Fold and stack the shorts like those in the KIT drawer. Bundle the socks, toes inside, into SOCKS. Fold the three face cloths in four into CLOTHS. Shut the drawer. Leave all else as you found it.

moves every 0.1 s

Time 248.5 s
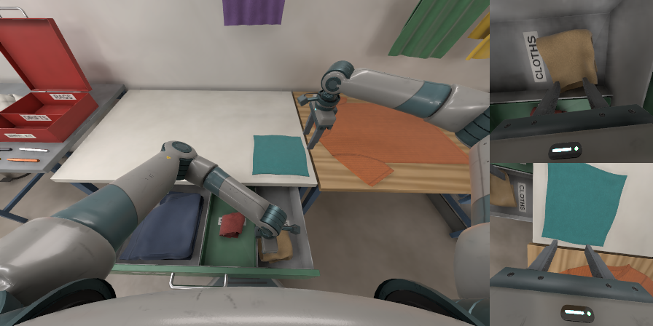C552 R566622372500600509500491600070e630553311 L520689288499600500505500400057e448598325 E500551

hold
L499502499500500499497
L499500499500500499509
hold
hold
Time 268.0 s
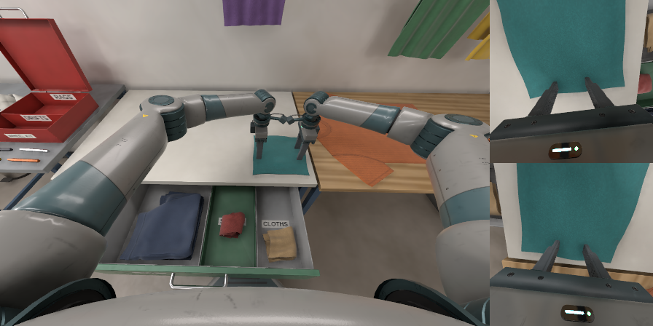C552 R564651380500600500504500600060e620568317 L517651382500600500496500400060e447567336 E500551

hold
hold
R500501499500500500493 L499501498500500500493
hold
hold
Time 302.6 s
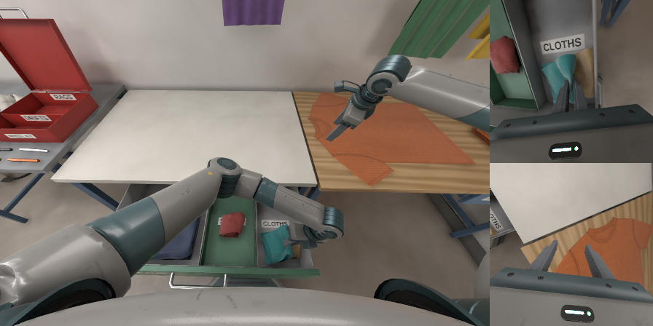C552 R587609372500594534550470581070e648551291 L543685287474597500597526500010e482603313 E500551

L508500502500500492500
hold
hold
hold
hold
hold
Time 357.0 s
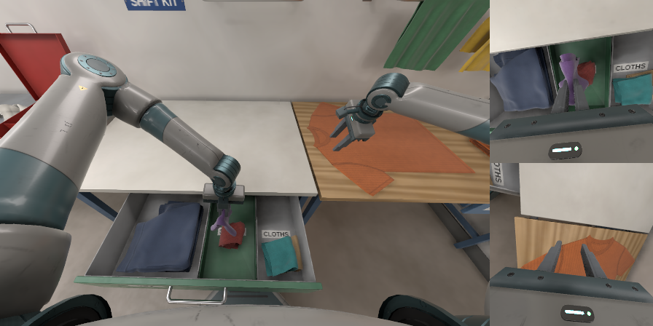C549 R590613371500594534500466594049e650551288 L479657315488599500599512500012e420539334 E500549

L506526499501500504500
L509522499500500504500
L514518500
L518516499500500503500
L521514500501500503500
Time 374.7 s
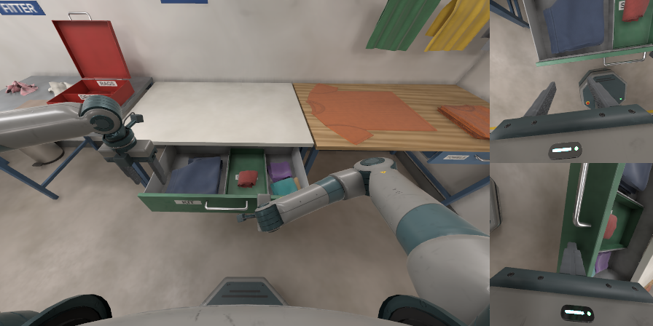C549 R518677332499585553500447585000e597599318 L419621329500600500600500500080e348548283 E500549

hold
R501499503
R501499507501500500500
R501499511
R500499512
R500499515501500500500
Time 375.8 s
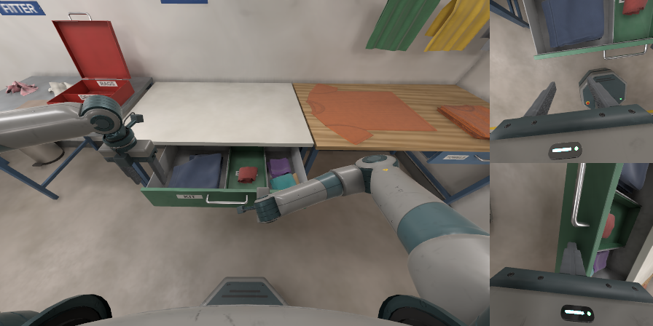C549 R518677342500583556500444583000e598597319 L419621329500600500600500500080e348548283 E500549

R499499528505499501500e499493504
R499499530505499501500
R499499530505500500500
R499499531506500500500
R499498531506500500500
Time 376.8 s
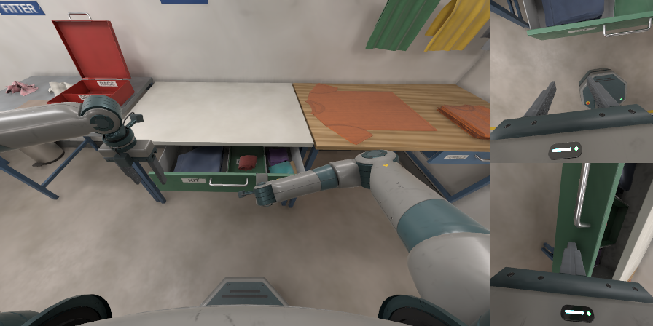C549 R518677366500575566500434575000e596594321 L418621329500600500600500500080e348548283 E500549

R498498533506499500500
R498498533505499501500
R498498534505499501500
R498498534e492497504
R498498534505500500500e490496505
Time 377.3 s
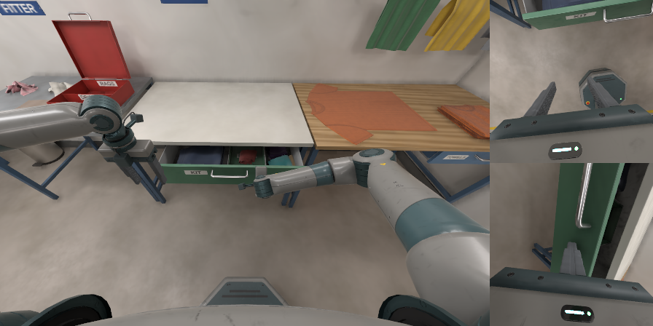C549 R518677379500570571500429570000e594593322 L418621329500600500600500500080e348548283 E500549

R498498534505500500500
R498498534505499501500
R498498533504499501500
R498497531504499501500
R498497529504499500500
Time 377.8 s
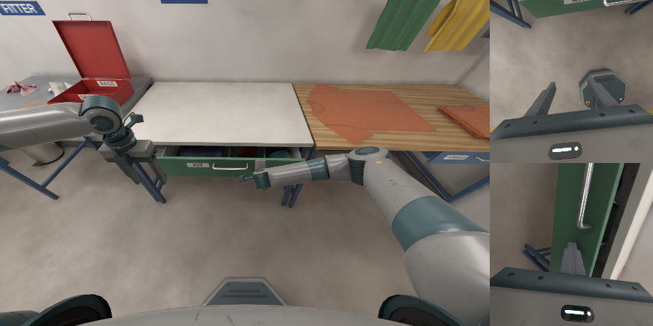C549 R518677392500567574500426567000e591593323 L418621329500600500600500500080e348548283 E500549

R498497526
R498497525
R498497524e489497505
R498497523502500501500e489496505
R498497522
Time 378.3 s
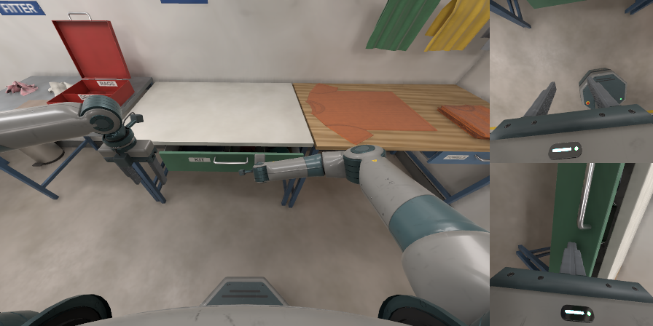C549 R518677401500565576500424565000e588592325 L418621329500600500600500500080e348548283 E500549

R498497520
R499497519
R499497518
R499497517
R499497516
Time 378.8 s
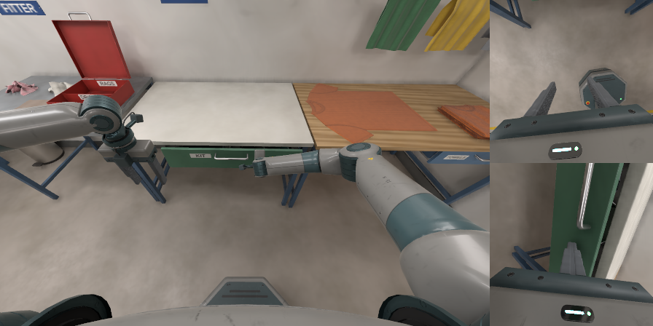C549 R518677409500565576500424565000e585591326 L419621329500600500600500500080e348548282 E500549

R499497511
hold
hold
hold
R499497504
R499497506
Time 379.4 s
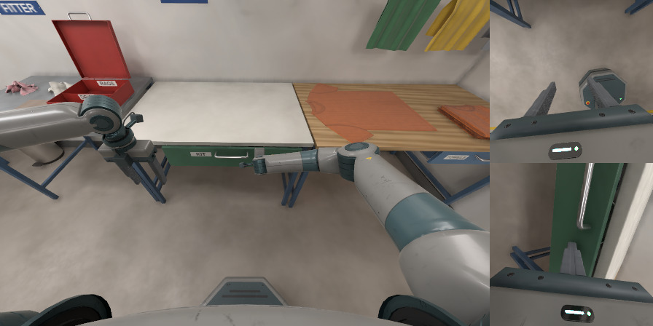C549 R518677411500565576500424565000e584591326 L419621329500600500600500500080e348548282 E500549

R499497509
R499497510
R499498510
R499498509
hold
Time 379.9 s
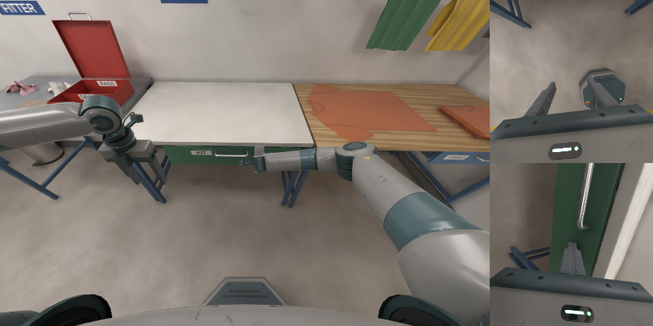C549 R518677415500565576500424565000e583591326 L419621329500600500600500500080e348548282 E500549

R499497504
hold
hold
R499497503
R499498505
R499498507
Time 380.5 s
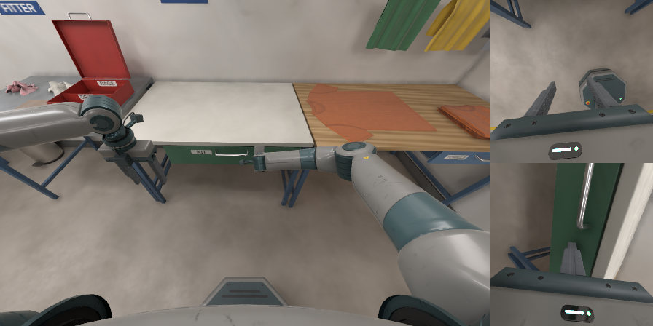C549 R518677415500565576500424565000e582591326 L419621329500600500600500500080e348548282 E500549

R499498507
R499498505
R499498503500499500500
hold
hold
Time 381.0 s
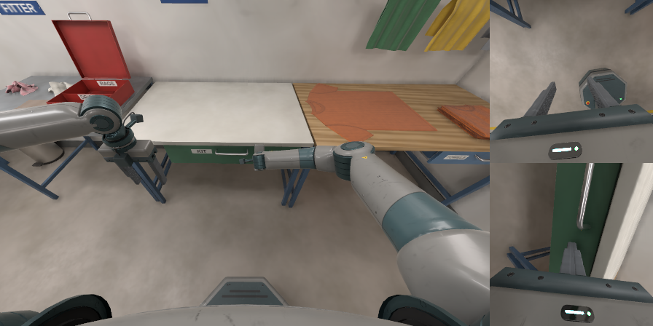C549 R518677417500565576500424565000e581591327 L419621329500600500600500500080e348548282 E500549

hold
R499498504
R499497507
hold
hold
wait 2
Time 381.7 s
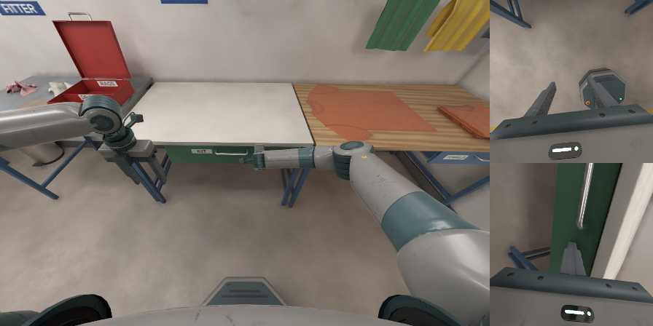C549 R518677418500565576500424565000e581591327 L419621330500600500600500500080e348548283 E500549

R499497500
R499497492
R500495484e508496500
R501495476500499500500e512496499
R503494472
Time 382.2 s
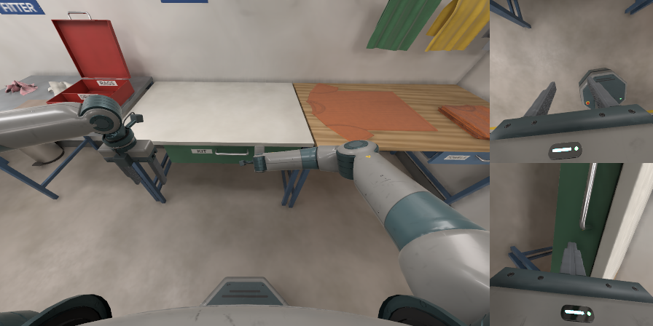C549 R518676413500565576500424565000e583590326 L419621329500600500600500500080e348548282 E500549

R503493470498500500510
R504491468496500500500
R505487466493500500520
R507482463490500500500
R509476461489500500510e522473502
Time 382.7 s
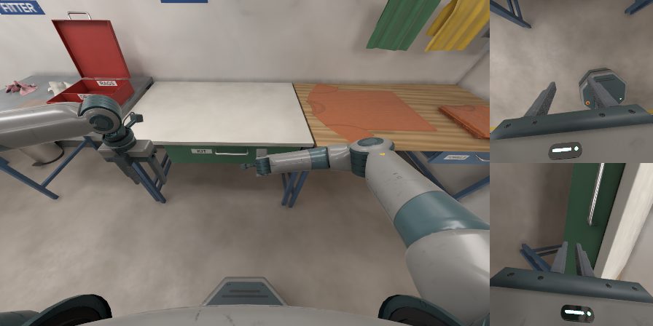C549 R520671399499571571500429571030e591586326 L419621329500600500600500500080e348548282 E500549

R510469460489500500500
R512466459489500500510
R513464459488500500500
R513464460488500500510
R513464462487500500500
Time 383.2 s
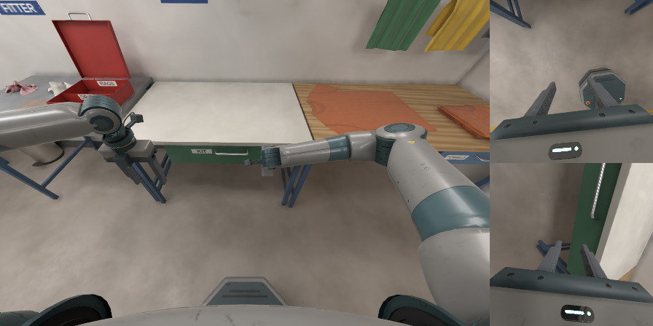C549 R524658384499580559500441580050e601574326 L419621329500600500600500500080e348548282 E500549

R514465464485500500510e520465498
R514465465484500500500e518463498
R515465466484500500510
R516465467484500500500
R517464468484500500510
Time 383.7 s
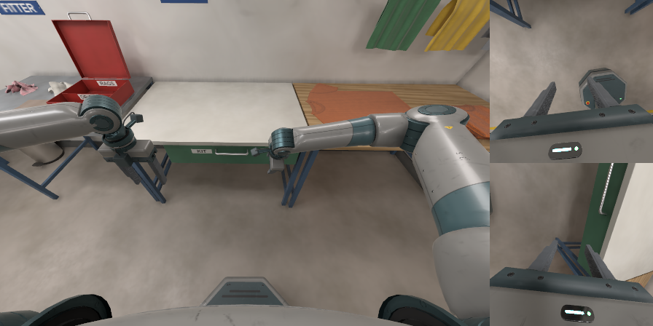C549 R530645370499591542499458591080e610561324 L419621329500600500600500500080e348548282 E500549

R518463469483500500500
R517463471484500500500
R512473479488500500500
R507484488
hold
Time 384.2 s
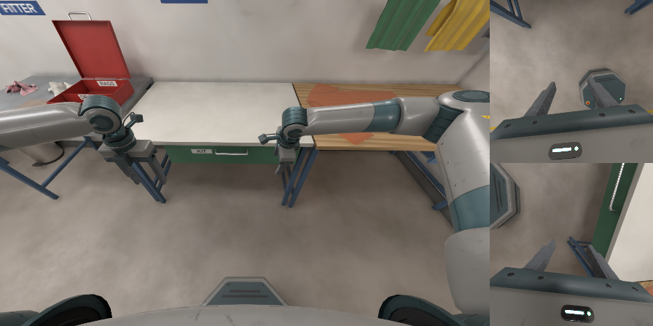C549 R535634362499596526499473596080e616551321 L418621329500600500600500500080e348548282 E500549

hold
hold
hold
hold
hold
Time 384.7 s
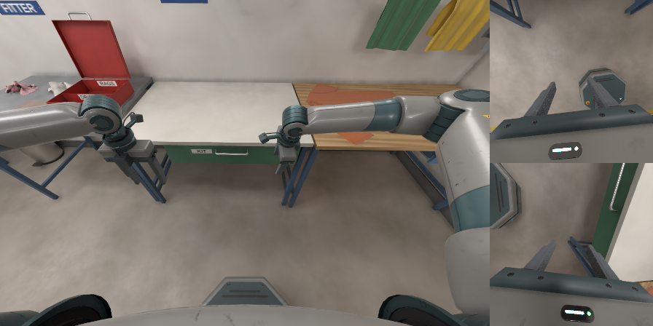C549 R535634362499597526499474597080e616551321 L419621329500600500600500500080e348548282 E500549

hold
hold
hold
hold
hold
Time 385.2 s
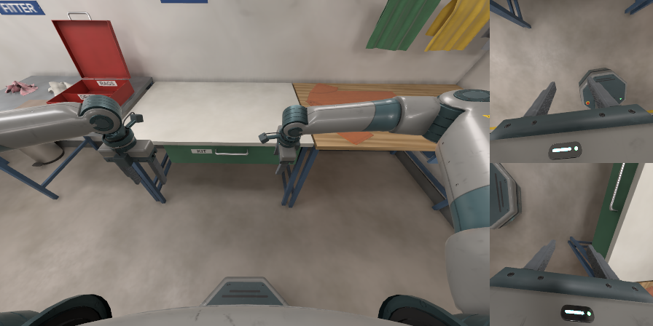C549 R535634362499597526499474597080e616551321 L419621329500600500600500500080e348548282 E500549

done
